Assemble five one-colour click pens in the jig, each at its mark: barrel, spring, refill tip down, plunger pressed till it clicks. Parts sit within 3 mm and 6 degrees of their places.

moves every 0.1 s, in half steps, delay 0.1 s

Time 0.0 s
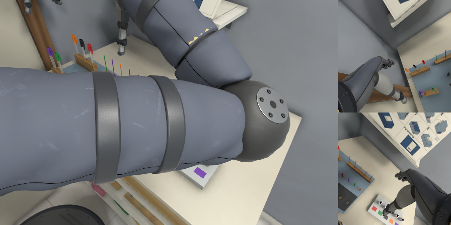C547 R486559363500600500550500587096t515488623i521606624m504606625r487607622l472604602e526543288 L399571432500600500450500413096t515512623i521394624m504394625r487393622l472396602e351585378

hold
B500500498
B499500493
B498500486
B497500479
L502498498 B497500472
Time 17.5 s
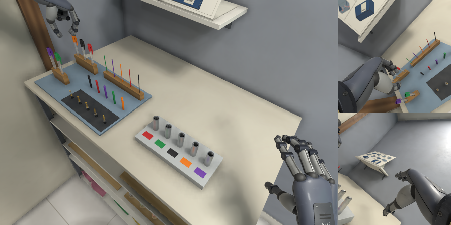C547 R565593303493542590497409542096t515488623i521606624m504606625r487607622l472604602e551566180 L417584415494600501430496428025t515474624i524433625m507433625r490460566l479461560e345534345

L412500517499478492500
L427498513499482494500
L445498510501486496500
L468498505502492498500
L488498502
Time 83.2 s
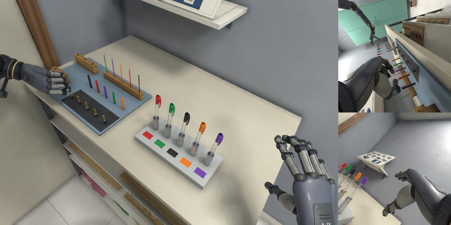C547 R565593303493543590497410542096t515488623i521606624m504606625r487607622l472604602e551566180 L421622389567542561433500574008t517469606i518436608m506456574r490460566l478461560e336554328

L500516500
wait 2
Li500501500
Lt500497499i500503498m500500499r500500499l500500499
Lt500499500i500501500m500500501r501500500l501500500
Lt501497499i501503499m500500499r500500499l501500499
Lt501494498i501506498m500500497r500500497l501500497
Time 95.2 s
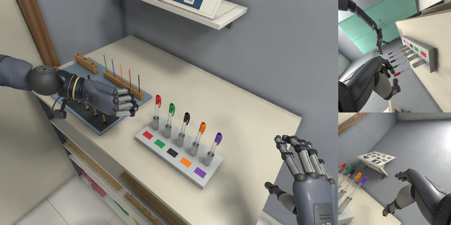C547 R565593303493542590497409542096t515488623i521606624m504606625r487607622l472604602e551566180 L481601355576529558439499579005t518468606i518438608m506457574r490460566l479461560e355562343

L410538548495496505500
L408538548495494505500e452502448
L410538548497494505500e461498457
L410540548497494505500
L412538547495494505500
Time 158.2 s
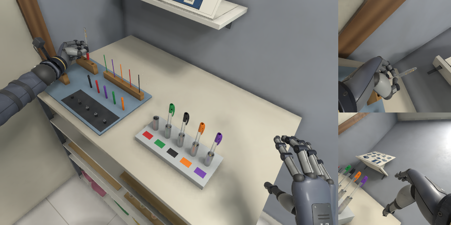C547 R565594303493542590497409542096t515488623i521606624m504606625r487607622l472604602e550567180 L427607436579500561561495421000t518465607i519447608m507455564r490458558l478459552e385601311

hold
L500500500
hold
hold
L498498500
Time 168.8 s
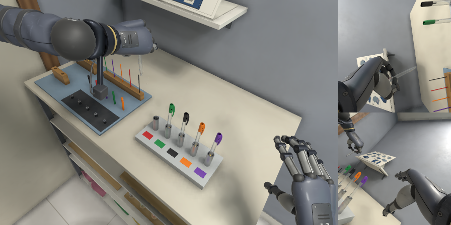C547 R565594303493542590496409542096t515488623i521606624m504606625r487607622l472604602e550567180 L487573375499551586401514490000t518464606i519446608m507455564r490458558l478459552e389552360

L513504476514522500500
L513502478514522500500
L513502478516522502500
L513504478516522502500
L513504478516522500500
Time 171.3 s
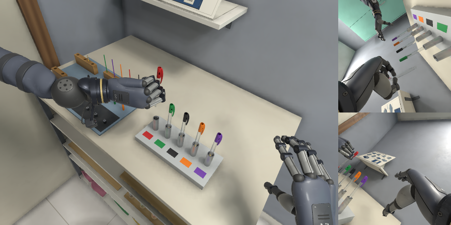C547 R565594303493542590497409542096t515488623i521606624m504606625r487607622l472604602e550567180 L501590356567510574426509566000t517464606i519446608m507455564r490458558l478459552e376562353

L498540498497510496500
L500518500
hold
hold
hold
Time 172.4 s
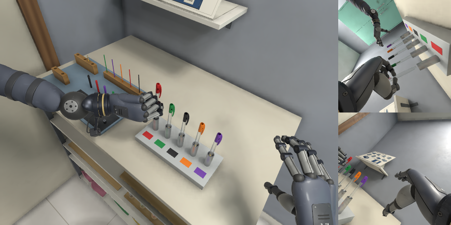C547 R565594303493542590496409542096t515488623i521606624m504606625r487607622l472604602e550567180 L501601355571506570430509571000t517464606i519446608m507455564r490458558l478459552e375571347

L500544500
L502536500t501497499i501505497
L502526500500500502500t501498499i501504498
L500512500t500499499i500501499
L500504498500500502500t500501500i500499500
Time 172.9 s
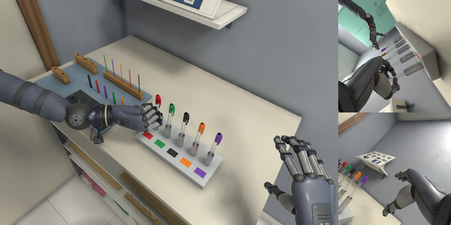C547 R565594303493542590497409542096t515488623i521606624m504606625r487607622l472604602e550567180 L501611355571505570430507571000t518465606i519446608m507455564r490458558l478459552e378574346

Lt500502500i500497500
L500498500t500503501i499496500
Lt500505501i499495500
Lt500503500i499494500m500501504r500501504l500501502
Lt500501499m500500506l501503503
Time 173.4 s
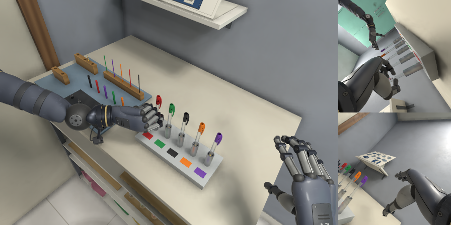C547 R565594303493542590496409542096t515488623i521606624m504606625r487607622l472604602e550567180 L501611355571505570430507571006t517469607i518441608m507455564r490458558l478459552e378574345

Lm500500506l501502503
Lm500500505r500500502l501501503
Lm500501504r500500502l500500502
Lm500500502r500500502l500500502
Lm500500502r500500502l500500502
Lr500500502
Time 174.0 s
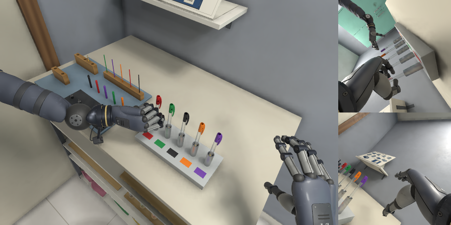C547 R565594303493542590496409542096t515488623i521606624m504606625r487607622l472604602e550567180 L501611355571505570430507571007t517469606i518437608m507456574r490459564l479461558e378574345

Ll500500502
L498500498r500501501
L491500491r500501501
L481498483
L469494470
L463482465e465488495
L474452474
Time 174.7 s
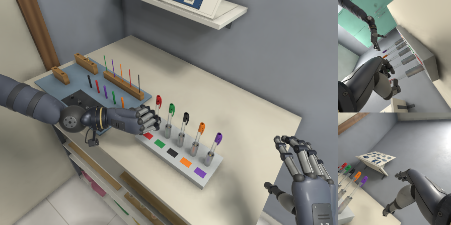C547 R565594303493542590497409542096t515488623i521606624m504606625r487607622l472604602e550567180 L496610351571506570430507571007t517469606i518437608m507457574r490460566l479461560e372573344

L491422491
L500416498
L500426500
L500446500
L500464500
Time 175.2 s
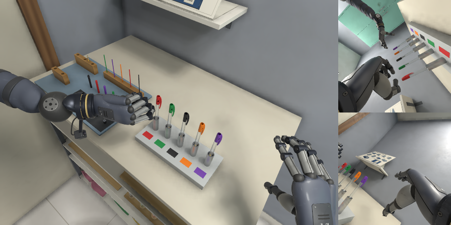C547 R565594303493542590497409542096t515488623i521606624m504606625r487607622l472604602e550567180 L494593348571506570430507571007t517469606i518437608m507457574r490460566l479461560e367568346

L500482500
hold
hold
L492502511498498500500t500499500
L481506525496496503500e486486502
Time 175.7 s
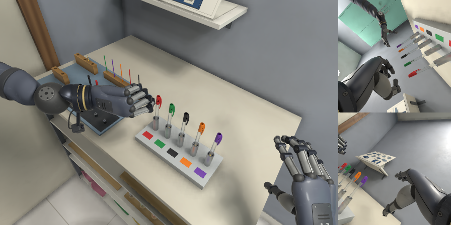C547 R565594303493542590497409542096t515488623i521606624m504606625r487607622l472604602e550567180 L494588348571505570430507571007t517469606i518437608m507457574r490460566l479461560e367565347

L468510543496492503500e474478500
L456512557495488505500
L444514571493486505500
L437516578491484505500
L435516582491482507500
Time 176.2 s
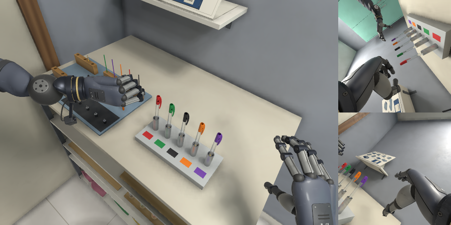C547 R565594303493542590496409542096t515488623i521606624m504606625r487607622l472604602e550566180 L484591361565511575424507565006t518468606i518437608m507457574r490460566l479461560e359560346

L435516582493482507500
L438518584493484505500e471466496
L437518582491484505500
L436516584491482507500
L435516582491482507500
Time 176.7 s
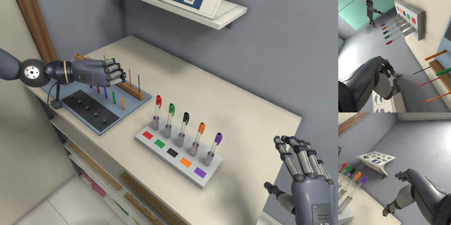C547 R565594303493542590497409542096t515488623i521606624m504606625r487607622l472604602e550567180 L467596384552521583415508552006t518468606i518437608m507457574r490460566l479461560e350551345

L435518582491484507500
L436518584493484507500
L436518584493484507500
L438516584491482505500
L437516582491482505500
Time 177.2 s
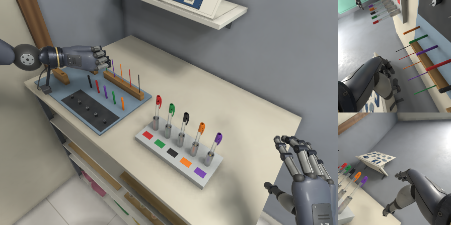C547 R565594303493542590496409542096t515488623i521606624m504606625r487607622l472604602e550567180 L449601406538530588408505538006t518468606i518437608m507457574r490460566l479461560e347546344

L437516582491484507500
L437516582491484507500
L439520580493484505500
L449536566493486505500
L463548550495490505500
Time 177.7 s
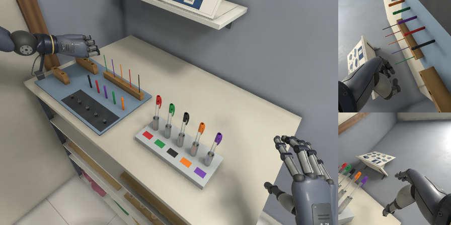C547 R565594303493542590496409542096t515488623i521606624m504606625r487607622l472604602e550567180 L432606428522539589403502523006t518468606i518437608m507457574r490460566l479461560e349544346

L476544532496492503500
L487532518
L493518507
L498506502
hold
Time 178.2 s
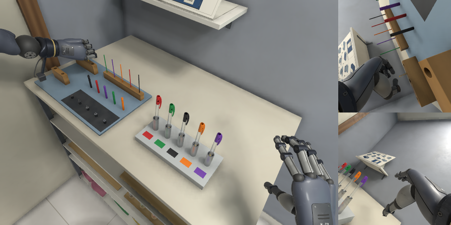C547 R565594303493542590496409542096t515488623i521606624m504606625r487607622l472604602e550567180 L426616436516542589402500518006t518468606i518437608m507457574r490460566l479461560e354547349

hold
L500508498
L498518498498498502500
L498522498
L500522498500500500500
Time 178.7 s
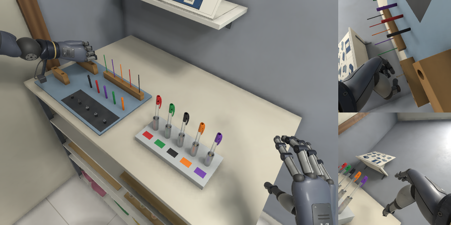C547 R565594303493542590496409542096t515488623i521606624m504606625r487607622l472604602e550567180 L425618436515543589401500517006t518468606i518437608m507457574r490460566l479461560e354548349

hold
L500504500
hold
Lt500496500i501505499
hold
Li501505500
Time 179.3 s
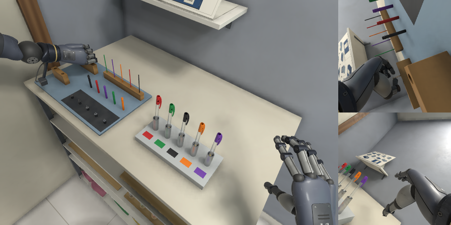C547 R565594303493542590496409542096t515488623i521606624m504606625r487607622l472604602e550567180 L425620436515542589401500517003t518466606i518440608m507456574r490460566l479461560e356550349

Lt500498500i500505500
Li500505500
Lt500498500i501505500
Lt500497500
Lt500497500
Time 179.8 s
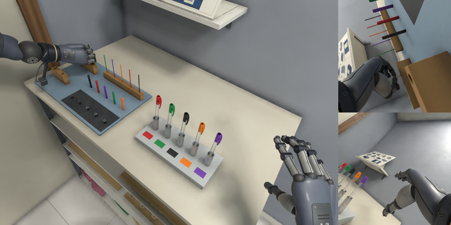C547 R565594303493542590496409542096t515488623i521606624m504606625r487607622l472604602e550567180 L426620436515542589401500517000t518463607i519448608m507456575r490460566l479461560e356550349

Lt500500499i500501499
Lt500499498i500502498m500500498r500499498l500500498
Lt500498499i500503499m500500497
L500494500m500500497r500500497l501500498
L500488500m500500497r500500498l500499498
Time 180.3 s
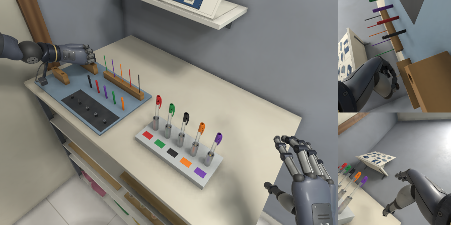C547 R565594303493542590496409542096t515488623i521606624m504606625r487607622l472604602e550567180 L425620436515542589401500517000t517463606i519448608m507456572r490459564l479461558e356550349

L500480500l500499498
L500476500r499499499
L500482500
hold
hold
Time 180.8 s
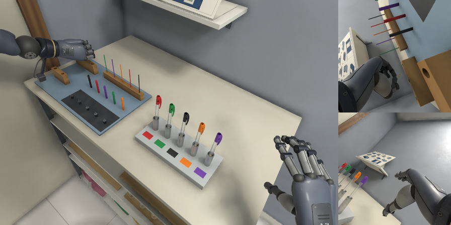C547 R565594303493542590496409542096t515488623i521606624m504606625r487607622l472604602e550567180 L426616436515542589401500517000t517463607i519449608m507456570r490459562l478460556e354547349

hold
L503482495
L512464486502504500500
L530454467504510497500
L549456448505516495500
L559468435505520495500
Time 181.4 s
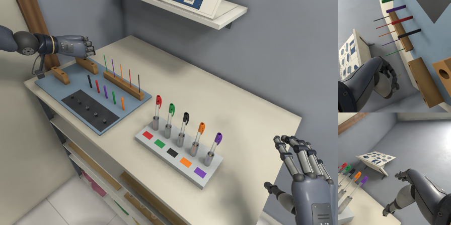C547 R565594303493542590496409542096t515488623i521606624m504606625r487607622l472604602e550567180 L430608432520541589402501522000t517463607i519449608m507456570r490459562l478460556e350544347

L564478430505520495500
L566482428507522495500
L568484425507524495500
L570484425507524495500
L572484425507522495500
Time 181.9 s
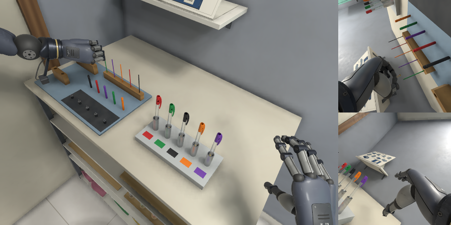C547 R565594303493542590496409542096t515488623i521606624m504606625r487607622l472604602e550567180 L446603414537535586408503539000t517463607i519449608m507456570r490459562l478460556e349544346

L570484425507522495500
L570484425507522495500
L570482425507524495500
L568482425507524495500
L570482427507522495500
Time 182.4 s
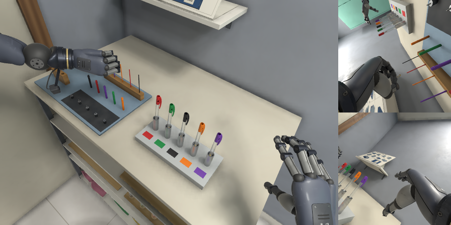C547 R565594303493542590496409542096t515488623i521606624m504606625r487607622l472604602e550567180 L466598394556527579418503557000t517463607i519449608m507456570r490459562l478460556e352549347

L570484427507522495500
L570484425507524495500
L570484425507524495500
L570484425505524495500
L568484427505522495500
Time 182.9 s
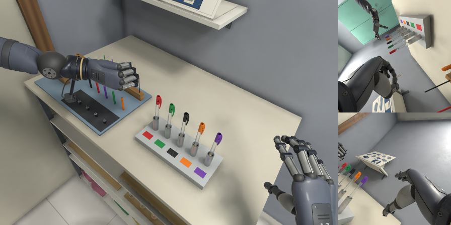C547 R565594303493542590496409542096t515488623i521606624m504606625r487607622l472604602e550567180 L487593372574518565434502575000t517463607i519449608m507456570r490459562l478460556e363555351

L559484437507520495500
L551488446506518497500
L537492462504512497500
L524494474502508498500
L512498486
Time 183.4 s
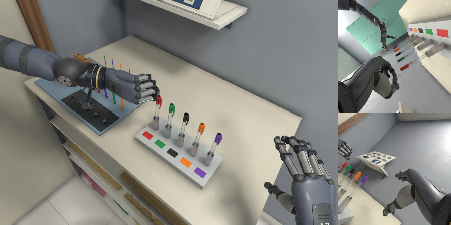C547 R565594303493542590497409542096t515488623i521606624m504606625r487607622l472604602e550567180 L501590357583513554446500584000t517463607i519449608m507456570r490459562l478460556e372558354

hold
hold
hold
L500504498502500502500
L499510494503500504500
L499514494502500502500
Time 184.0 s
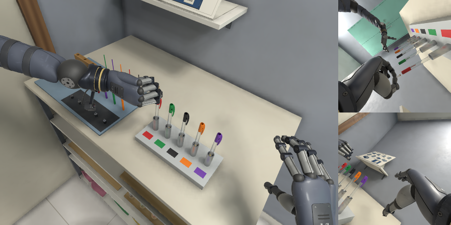C547 R565594303493542590496409542096t515488623i521606624m504606625r487607622l472604602e550567180 L502590356584512553447500585000t517463607i519449608m507456570r490459562l478460556e373558354

L498514498
L496514501
L494512501
hold
hold
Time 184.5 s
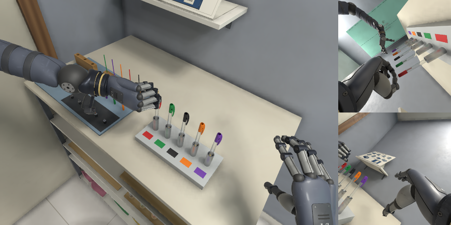C547 R565594303493542590496409542096t515488623i521606624m504606625r487607622l472604602e550567180 L501593355584512553447498585000t517463607i519449608m507456570r490459562l478460556e373559353

hold
hold
Lt501498498i500501499
hold
Lt501499499r500500501l501500501
Lm499500501
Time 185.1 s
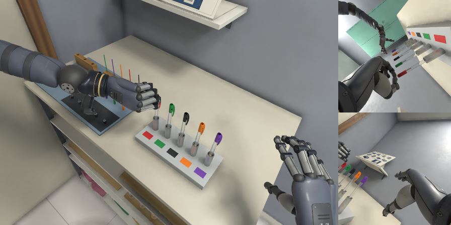C547 R565594303493542590496409542096t515488623i521606624m504606625r487607622l472604602e550567180 L501594355584512553447498585000t518462606i519448608m507456570r490459562l478460556e373559353

hold
hold
Lm500500501r500501501
L500500498
Ll500501501
hold
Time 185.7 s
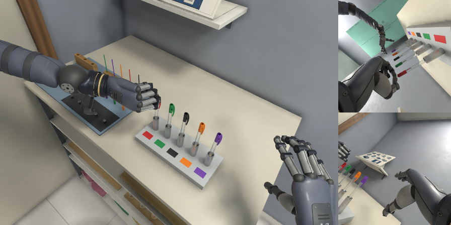C547 R565594303493542590496409542096t515488623i521606624m504606625r487607622l472604602e550567180 L501594355584512553447498585000t518463606i519448608m506457571r490460564l479460557e373559353

hold
Li500501500
Lt499500500i500501500
Lt500502500i500498500
Lt500503500i500497500
Lt500505500i499493500
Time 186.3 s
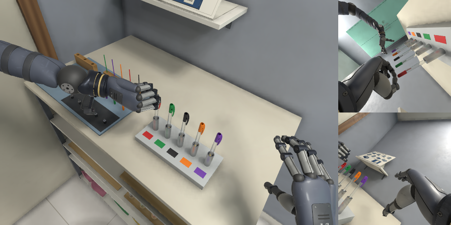C547 R565594303493542590496409542096t515488623i521606624m504606625r487607622l472604602e550567180 L501594355584512553447498585000t518464606i519447608m506456571r490460564l479461558e373560353

Lt500505501i499491500m500500501r500500501l500500501
Lt500502500m500500502r500500502
hold
Lm500500502l501500501
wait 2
L500488500t500502500i500499499
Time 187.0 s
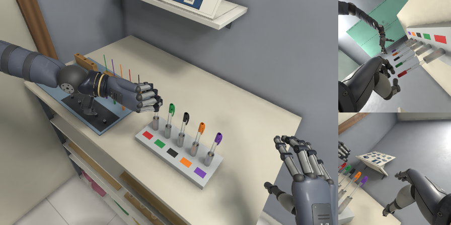C547 R565594303493542590496409542096t515488623i521606624m504606625r487607622l472604602e550567180 L501594355584512553447498585005t518467606i518438608m506456574r490460566l479461559e373560353

L500472500
L500454500
L500444500
L500450500
L498464500
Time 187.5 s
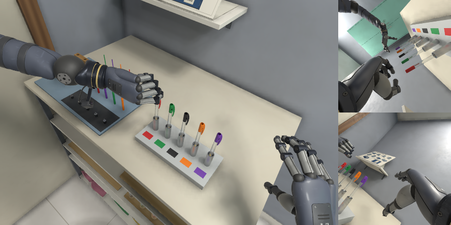C547 R565594303493542590496409542096t515488623i521606624m504606625r487607622l472604602e550567180 L501585355584512553447498585007t517469606i518437607m506456574r490460566l479461559e371558353

L500482500
hold
hold
hold
L500498498
L501494494500502498500
